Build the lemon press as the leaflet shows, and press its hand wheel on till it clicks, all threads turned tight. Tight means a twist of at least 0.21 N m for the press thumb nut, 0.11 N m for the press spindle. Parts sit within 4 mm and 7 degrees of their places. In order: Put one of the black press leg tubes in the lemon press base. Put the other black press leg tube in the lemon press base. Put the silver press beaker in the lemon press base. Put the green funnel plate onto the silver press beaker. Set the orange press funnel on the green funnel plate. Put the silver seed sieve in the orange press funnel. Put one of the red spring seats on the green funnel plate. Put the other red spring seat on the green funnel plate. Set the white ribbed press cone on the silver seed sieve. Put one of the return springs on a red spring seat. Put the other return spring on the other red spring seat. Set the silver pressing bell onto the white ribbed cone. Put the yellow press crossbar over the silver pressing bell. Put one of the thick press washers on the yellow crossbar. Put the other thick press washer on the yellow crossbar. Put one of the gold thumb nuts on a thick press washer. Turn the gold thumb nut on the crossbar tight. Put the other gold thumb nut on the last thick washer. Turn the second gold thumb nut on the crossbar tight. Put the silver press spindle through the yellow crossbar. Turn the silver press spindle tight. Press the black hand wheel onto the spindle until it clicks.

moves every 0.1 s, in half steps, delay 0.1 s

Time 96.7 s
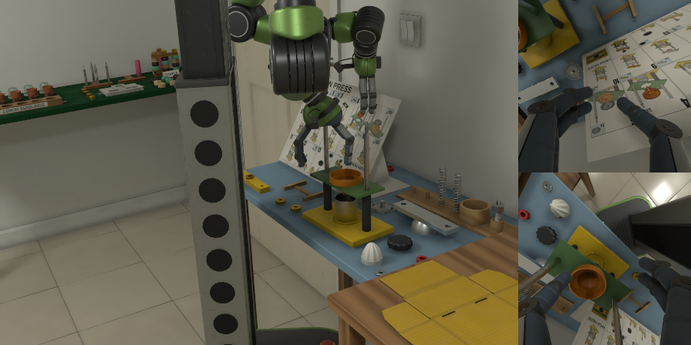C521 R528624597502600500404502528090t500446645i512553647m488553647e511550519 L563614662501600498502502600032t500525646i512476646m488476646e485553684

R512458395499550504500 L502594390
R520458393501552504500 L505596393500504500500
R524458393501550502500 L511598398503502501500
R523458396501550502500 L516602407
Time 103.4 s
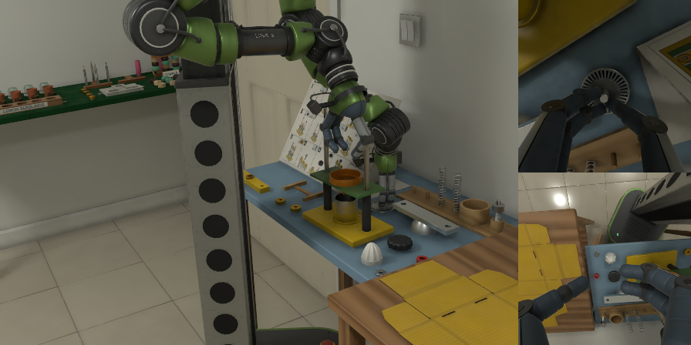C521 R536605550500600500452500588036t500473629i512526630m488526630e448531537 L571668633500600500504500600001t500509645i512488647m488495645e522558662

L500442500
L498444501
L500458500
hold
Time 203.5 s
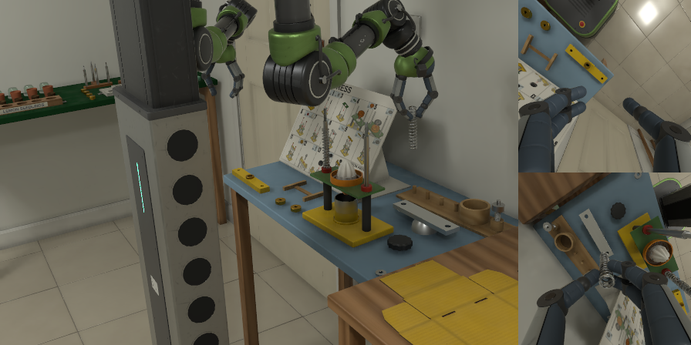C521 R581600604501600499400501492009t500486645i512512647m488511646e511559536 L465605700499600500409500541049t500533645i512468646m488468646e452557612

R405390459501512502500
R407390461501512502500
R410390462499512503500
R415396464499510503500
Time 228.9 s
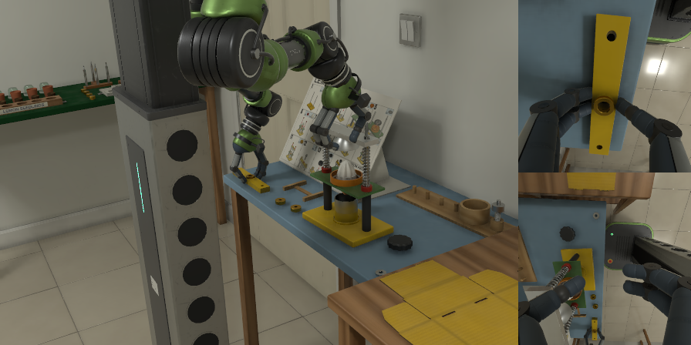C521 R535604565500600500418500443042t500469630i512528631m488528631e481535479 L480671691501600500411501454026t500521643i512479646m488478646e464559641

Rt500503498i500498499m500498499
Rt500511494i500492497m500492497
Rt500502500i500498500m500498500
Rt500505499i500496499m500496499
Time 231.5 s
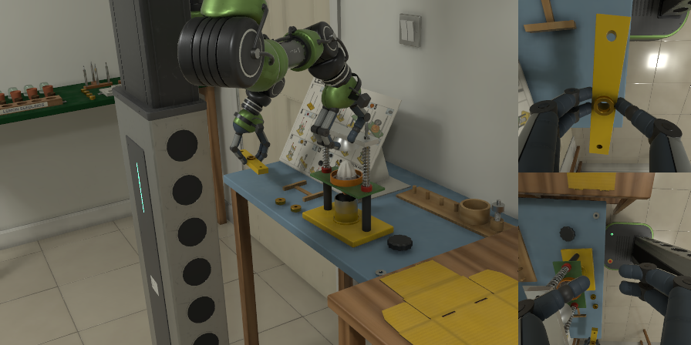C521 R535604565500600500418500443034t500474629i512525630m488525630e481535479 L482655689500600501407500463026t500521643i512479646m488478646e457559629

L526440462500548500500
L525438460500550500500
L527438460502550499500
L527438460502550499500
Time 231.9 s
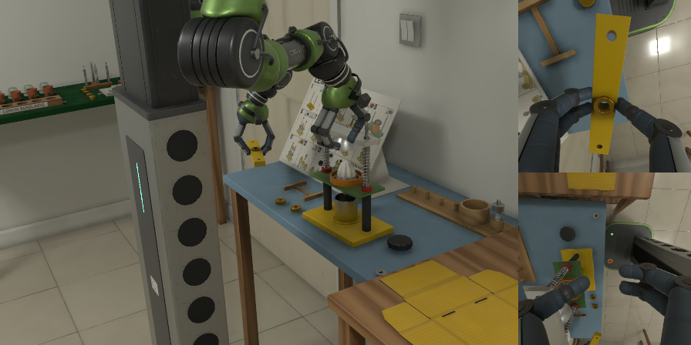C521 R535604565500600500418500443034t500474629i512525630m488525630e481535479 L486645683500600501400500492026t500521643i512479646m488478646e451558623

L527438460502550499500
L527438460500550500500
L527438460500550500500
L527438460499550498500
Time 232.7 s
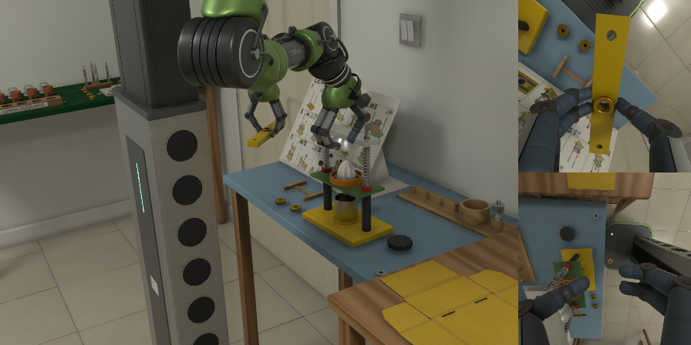C521 R535604565500600500418500443034t500474629i512525630m488525630e481535479 L495626670501600502411500546026t500521643i512479646m488478646e436555620

L528440457500550500500
L530440457499550498500t500470486i500529487m500528488
L530440457499550498500
L529442455499550498500
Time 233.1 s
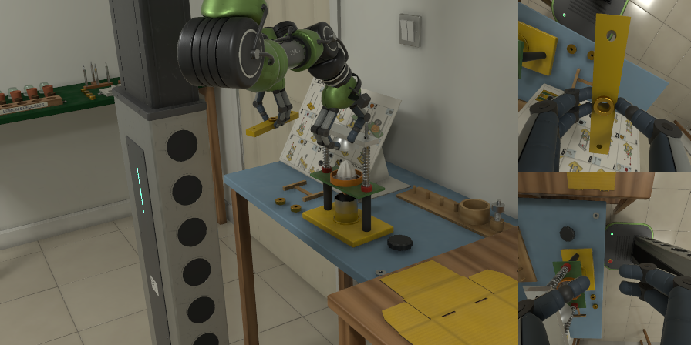C521 R535604565500600500418500443034t500474629i512525630m488525630e481535479 L500617663502600502427500569026t500521644i512479646m488478646e430554624

L529442455500550500500
L531444454500550500500
L531444454500550500500
L531446452499552498500
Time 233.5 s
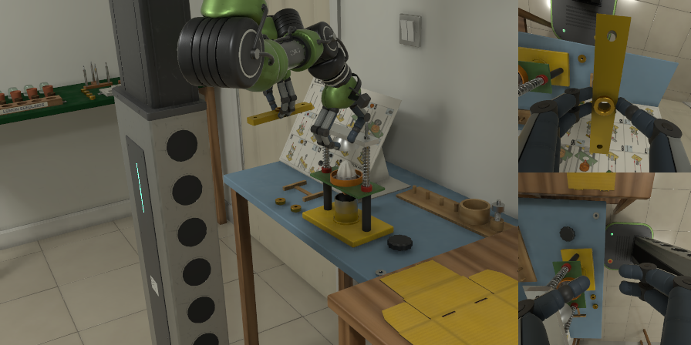C521 R535604565500600500418500443034t500474629i512525630m488525630e481535479 L505609657503600502446500584026t500521644i512479646m488479646e427553629

L530448450499552498500
L532450450499550498500
L532452450498550501500
L534454449498550501500
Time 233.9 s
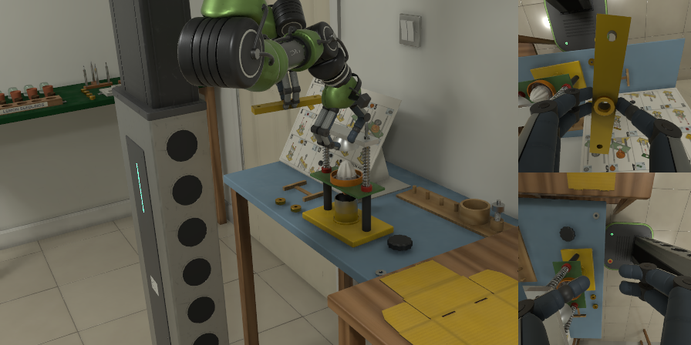C521 R535604565500600500418500443034t500474629i512525630m488525630e481535479 L510601649503600501472500596026t500521644i512479646m488479646e427553635

L533458447498550501500
L533462445499550498500
L531466446499550498500
L532468443500550500500
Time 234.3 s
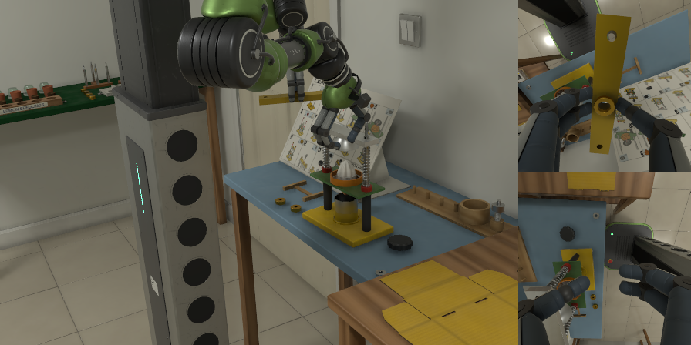C521 R535604564500600500418500443034t500474629i512525630m488525630e481535479 L516594640503600499503501600026t500521644i512479646m488479646e431554639

L532472443498550501500
L531476441498550501500
L531482440498550501500
L530484438500550500500
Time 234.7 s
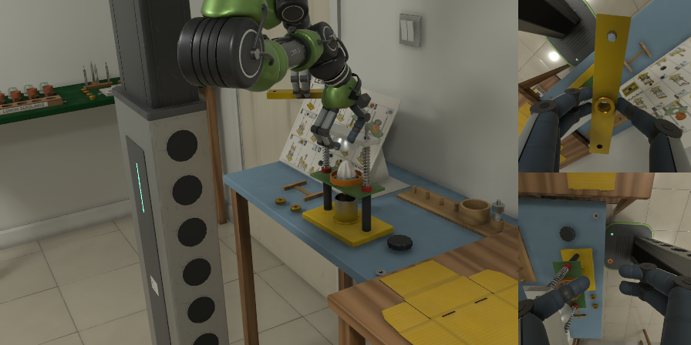C521 R535604564500600500418500443034t500474629i512525630m488525630e481535479 L521590631502600498531501595026t500521644i512479646m488479646e435556641

L530488436501552502500
L532490435501550502500
L531492433500550500500
L531494433502550499500
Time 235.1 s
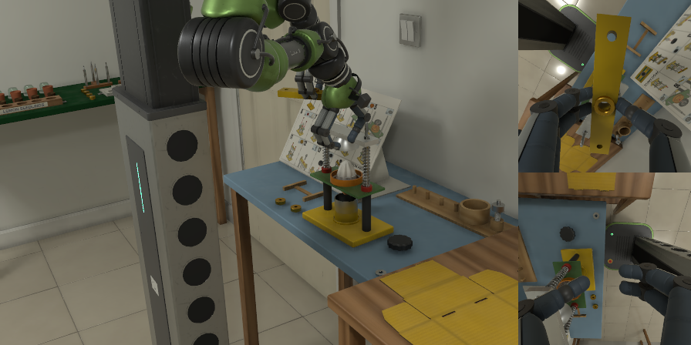C521 R535604564500600500418500443034t500474629i512525630m488525630e481535479 L526589620501600498556501583026t500521644i512479646m488479646e441557642

L529498434502550499500
L529502434502550499500
L528512445502542499500
L530524463500532500500
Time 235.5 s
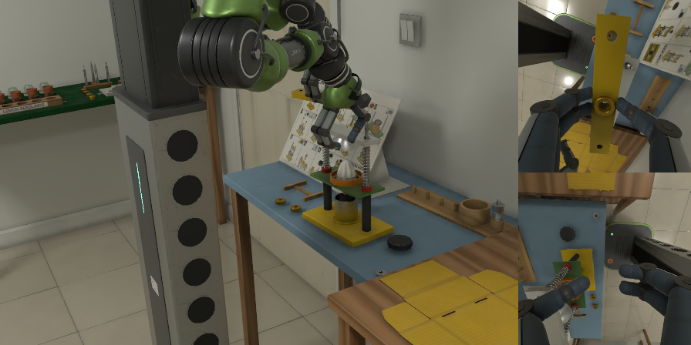C521 R535604564500600500418500443034t500474629i512525630m488525630e481535479 L531589611500600499574500567026t500521644i512479646m488479646e447558641

L524526482500520500500
hold
L506506498
hold
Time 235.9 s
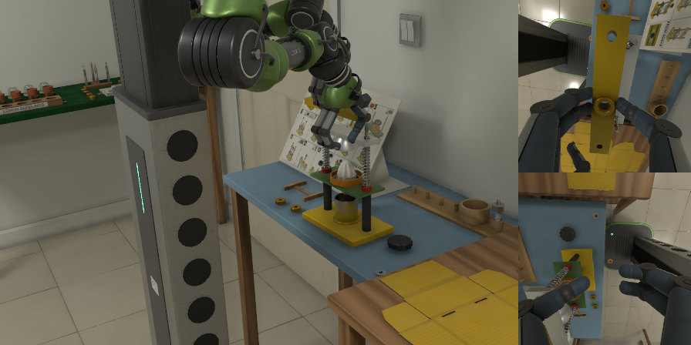C521 R535605564500600500418500443034t500474629i512525630m488525630e481535479 L535593605500600500585500552026t500521644i512479646m488479646e449558640

hold
hold
L512498511
L523500520498500501500
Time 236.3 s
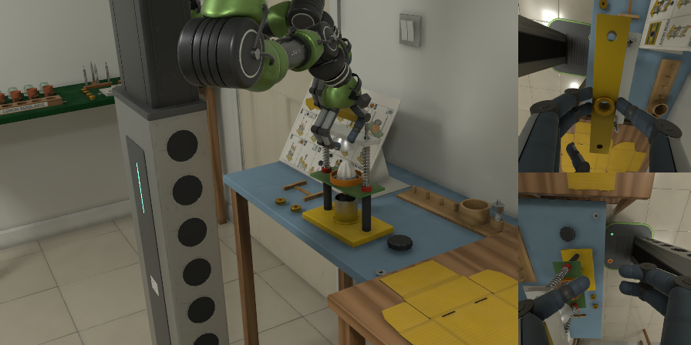C521 R535604564500600500418500443034t500474629i512525630m488525630e481535479 L536593605500600500586500552026t500521644i512479646m488479646e449558640

L534500527497500503500
L536502528
L528506520
L514510512
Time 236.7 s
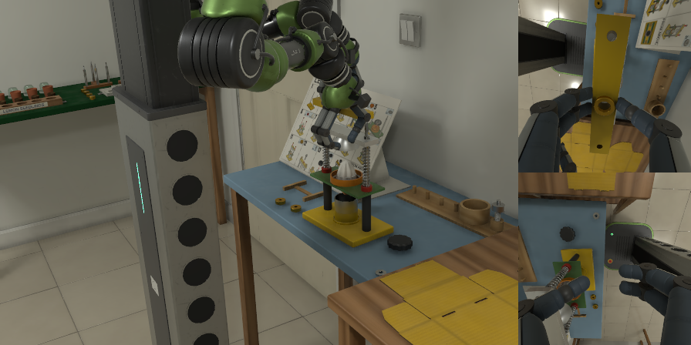C521 R535604564500600500418500443034t500474629i512525630m488525630e481535479 L541594609499600498586502552026t500521644i512479646m488479646e451559637

hold
hold
hold
hold
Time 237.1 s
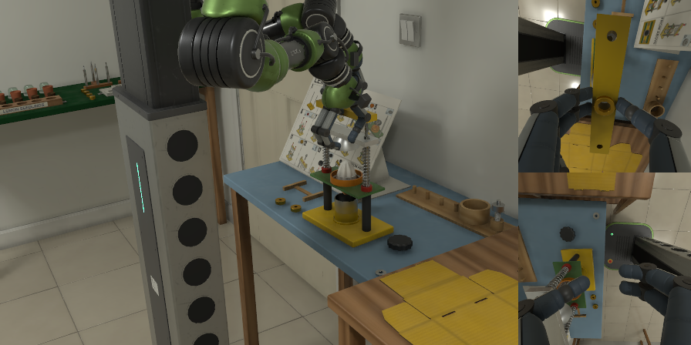C521 R535605564500600500418500443034t500474629i512525630m488525630e481535479 L542596610499600498586502552026t500521644i512479646m488479646e452559637

hold
L498498501
L498502501
L498506501
L497508499498500501500
L497510499
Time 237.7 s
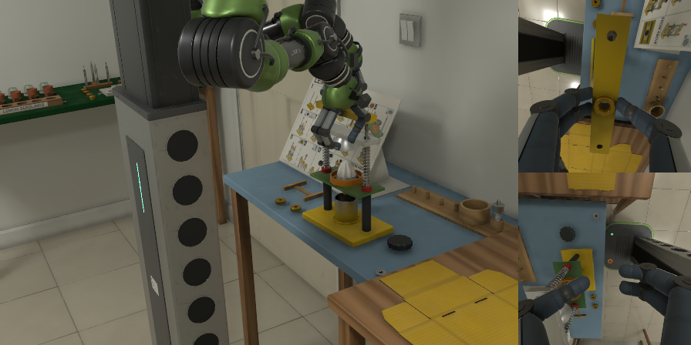C521 R535605564500600500418500443034t500474629i512525630m488525630e481535479 L542597610499600498586502552026t500521644i512479646m488479646e451559637

L500510500
L500510500t500470487m500528487
L500510500
L498510501
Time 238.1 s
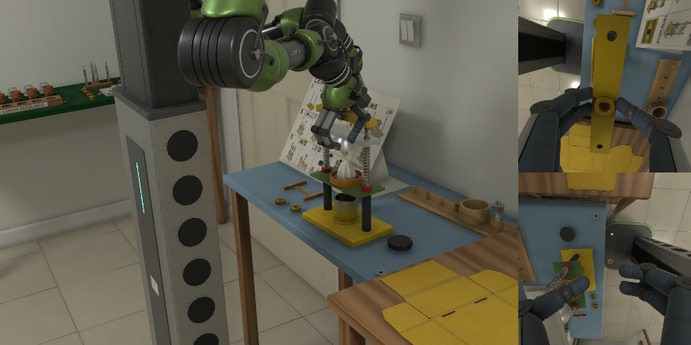C521 R535604564500600500418500443034t500474629i512525630m488525630e481535479 L542599609498600498586503552026t500522644i512479646m488479646e451559637

L498512501
L498512501
L498512501
L498510501
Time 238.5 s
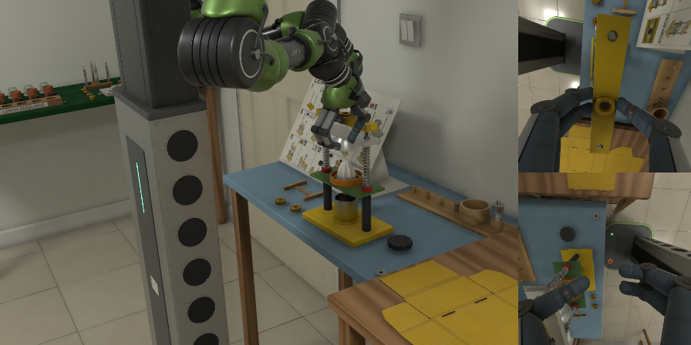C521 R535604564500600500418500443034t500474629i512525630m488525630e481535479 L542602609498600498586503552026t500522645i512480646m488479646e451559637

L498510501
L498510501
L498508501
L498504501
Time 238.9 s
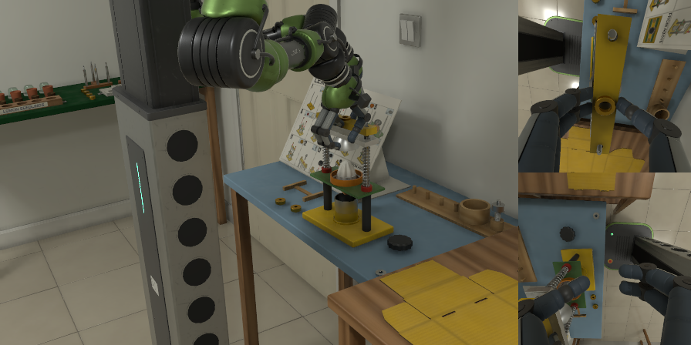C521 R535605564500600500418500443034t500474629i512525630m488525630e481535479 L542604609498600498586503552026t500522645i512480646m488480646e450559637

hold
hold
hold
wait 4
R508526493500508500500 L498498501t500482493i500516494m500516494
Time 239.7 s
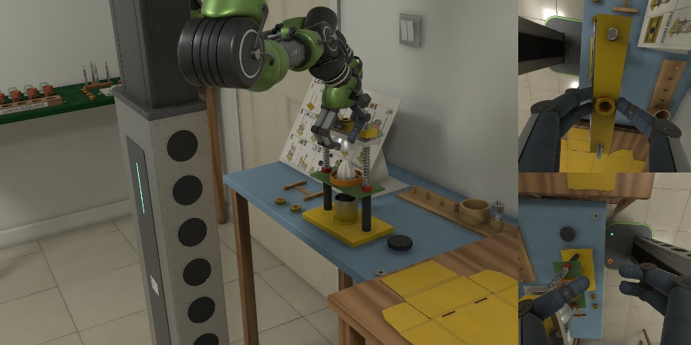C521 R535605564500600500418500443034t500474629i512525630m488525630e481535479 L542605609498600498586503552026t500522645i512480646m488480646e450559637

R517556486500518500500 Lt500498500i500502500m500502500
R529592474500532500500 Lt500501500i500499500m500499500
R536614467499540498500 L496494501t500502500i500498500m500498500
R542630461499546498500 L498482501t500503500i500497500m500497500
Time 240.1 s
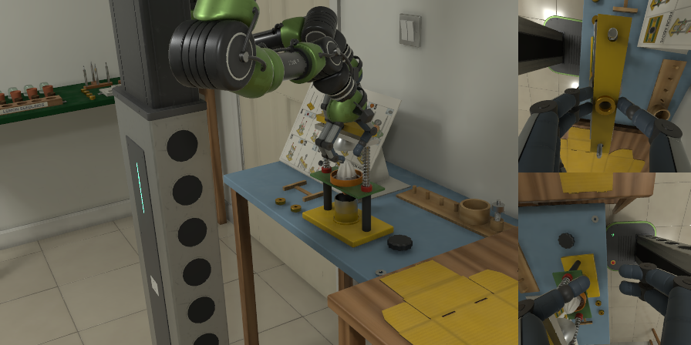C521 R538614562499600501412500452034t500474629i512525630m488525630e477536483 L542605609498600498586503552030t500524645i512478646m488478646e450559637

R544636461499548498500 L495466504t500506500i500493500m500494500
R545638458500550500500 L480446515500490500500t500507500m500494500
R545636458500550500500 L461434529502480499500t500504500m500495500
R548636459499548498500 L439438545502466499500
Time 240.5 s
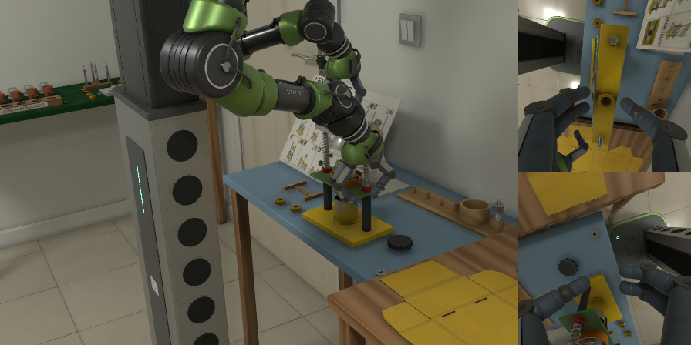C521 R544633556500600500404500474034t500474630i512525630m488525630e471542496 L541600610499600498585503553040t500530645i512473646m488473646e450559638

R546632460499546498500 L424450556502458499500i500499500
R536618469497536499500 L413468564502452499500
R523598480500524500500 L410482565503450501500
R510562491 L410500565503450501500
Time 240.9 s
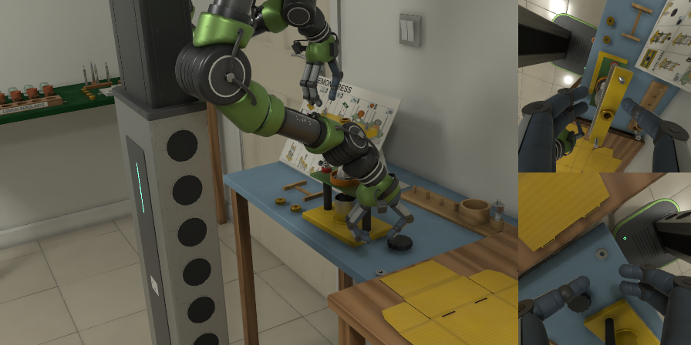C521 R552657550500600500400500501034t500474630i512525630m488525630e474549512 L529591619500600498570501571044t500531645i512471646m488471646e442557641

R503532495 L410514565503450501500
L410528565503450501500
L410536565503450501500
L412540564501450502500
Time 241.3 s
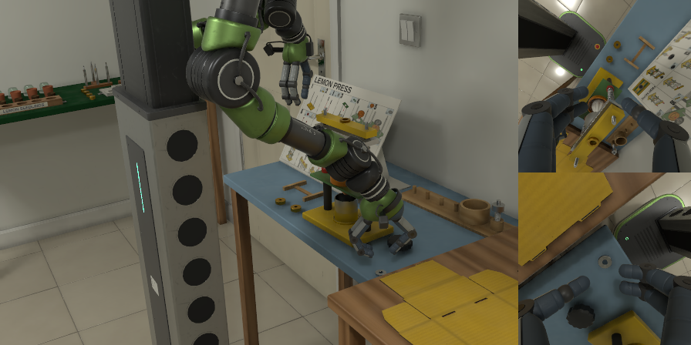C521 R553663549500600501400500504034t500474630i512525630m488525630e478552516 L515594630500600499548501588044t500531645i512471646m488471646e429553646

L412540564501450502500
L415540563503452501500
L419540560503454501500
L434534549502462499500
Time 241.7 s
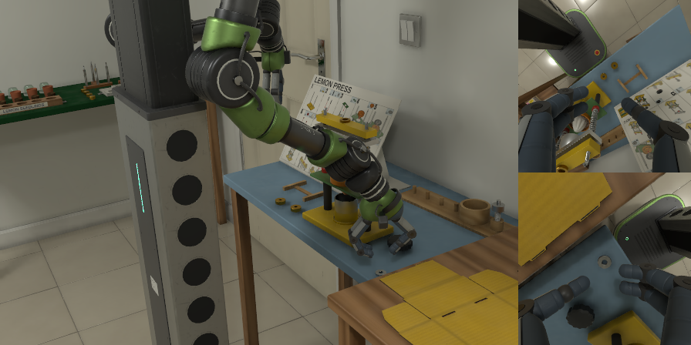C521 R553663549500600501400500504034t500474630i512525630m488525630e478552516 L500600640500600499522501598044t500531645i512471646m488471646e415547645

L450526535502472499500
L471514520502484499500
hold
hold
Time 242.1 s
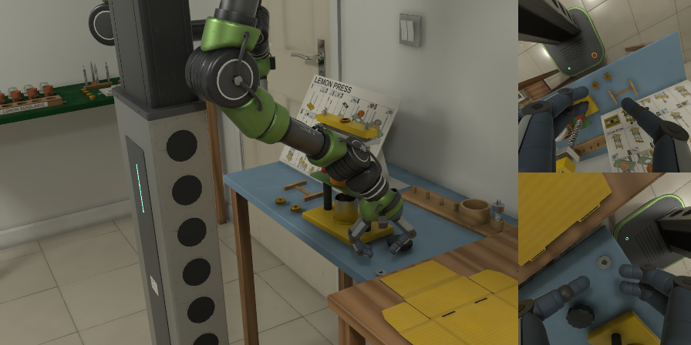C521 R553662549500600501400500504034t500474630i512525630m488525630e478552516 L493604646500600500507500600044t500531645i512471646m488471646e407543641

hold
L500500500
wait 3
L502500499
hold
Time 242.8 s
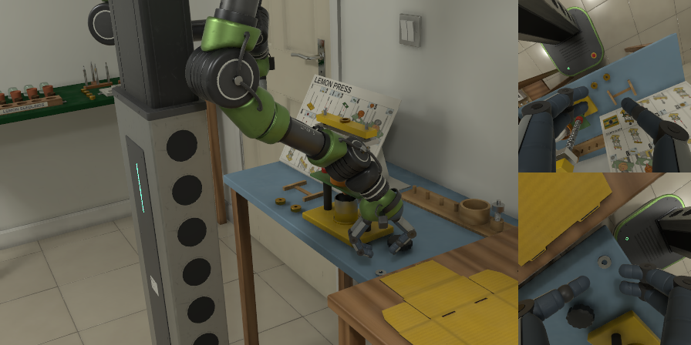C521 R553662549500600501400500504034t500474630i512525630m488525630e478552516 L492604646500600500506500600044t500531645i512471646m488471646e406542641

hold
Lt500502501i500497501m500497501
Lt500513503i500487503m500487503
Lt500527503i500471503m500471503
Lt500536501i500464500m500466501
Lt500532497i500468497m500468497
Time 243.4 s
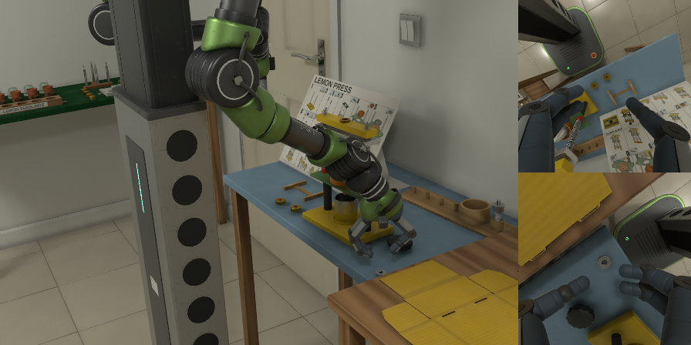C521 R553662549500600501400500504034t500474630i512525630m488525630e478552516 L493604646500600500506500600068t500543648i512458650m488458649e407543641

hold
hold
Lm500496499
hold
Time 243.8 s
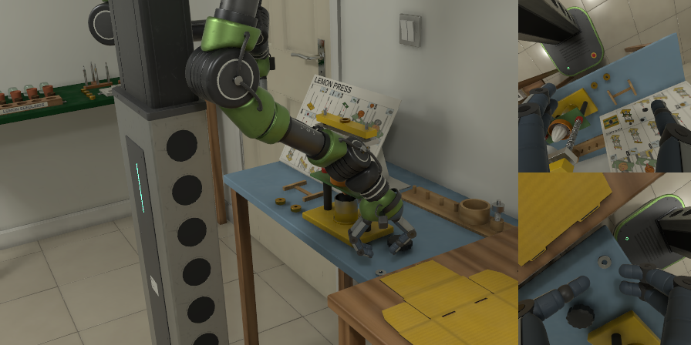C521 R553662549500600501400500504034t500474630i512525630m488525630e478552516 L493604646500600500506500600126t500574646i512427647m488428647e407543641

R502510499
R502526499
R502542499497500499500
R501554497
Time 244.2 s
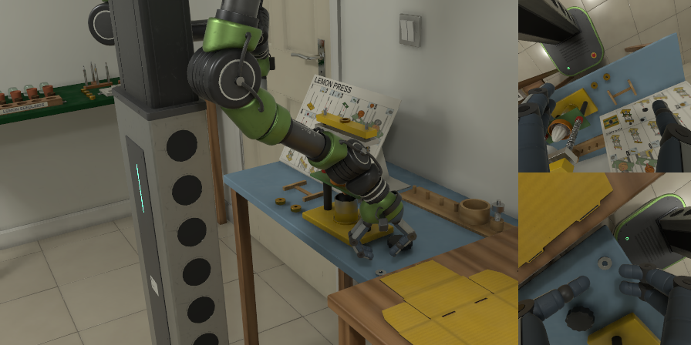C521 R553665549500600501400500504034t500474630i512525630m488525630e479552516 L493604646500600500506500600126t500575645i512427647m488426646e407543641

R502554499
R502548499
R502534499
hold
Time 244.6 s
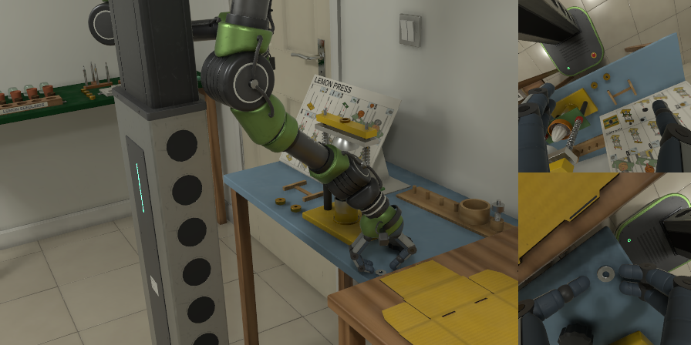C521 R553673549501600499400501504034t500474630i512525630m488525630e484554519 L493604646500600500506500600126t500575645i512427647m488426646e407542641

hold
hold
hold
Rt500504500i500496500m500496500
Rt500505500i500495500m500495500
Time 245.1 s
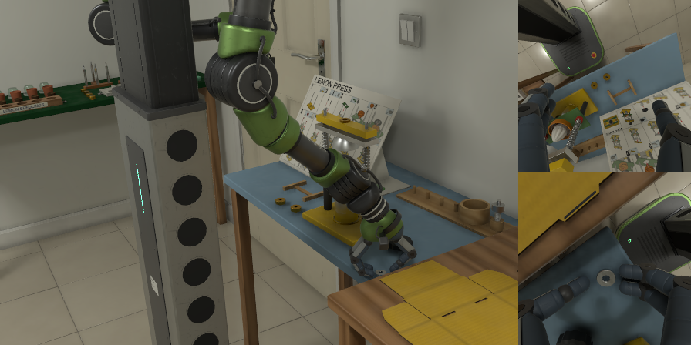C521 R553675549501600500400501504034t500474630i512525630m488525630e486555520 L493604646500600500506500600126t500575645i512427647m488426646e407542641

Rt500505500i500495500
Rt500505500i500495500m500495500
Rt500505500i500495500m500495500
Rt500505500i500495500m500495500
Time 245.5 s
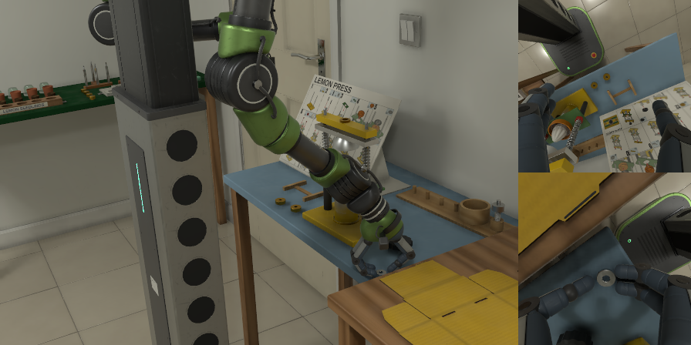C521 R553675549501600499400501504022t500480629i512519630m488519630e486555520 L493604646500600500506500600126t500575645i512427647m488426646e407543641

Rt500505500i500495500m500495500
Rt500505500i500495500m500495500
Rt500503500i500495500m500495500
Rt500501499i500499499m500499499
